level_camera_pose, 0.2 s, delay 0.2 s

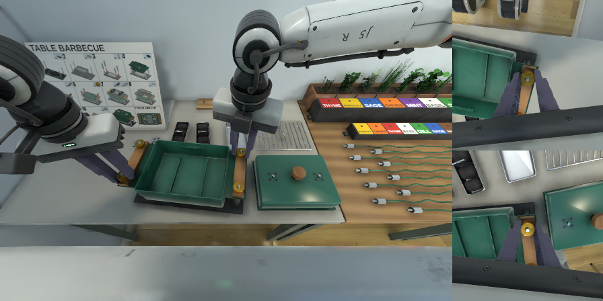R 41 355 246, 0 100 0, 94 1 -33, 25. L -254 355 177, 0 100 0, -97 0 -26, 26. Base. Head 0 55. Camera 1294, 0 82 57, 100 0 0
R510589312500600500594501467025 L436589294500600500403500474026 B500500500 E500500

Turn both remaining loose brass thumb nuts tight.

R510589311500600500534500406020 L436589294500600500424500565020
